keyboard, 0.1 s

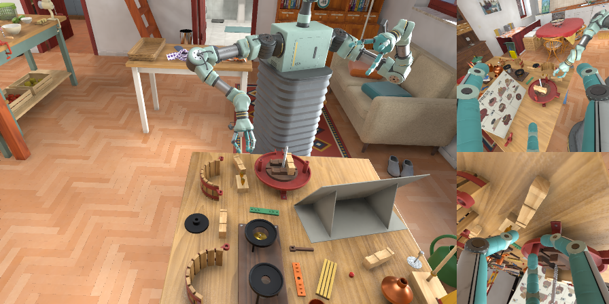R 109 830 1101, 14 84 -52, 96 0 26, 39, tips 0 -34 147, 18 13 147, -24 13 147. L 603 399 1219, -79 32 -52, -61 -28 74, 142, tips 0 82 147, 71 -41 147, -71 -41 147. Base. Camera 940, 2 61 79, 100 -3 0

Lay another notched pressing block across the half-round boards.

R> a4 f6 w2 x1
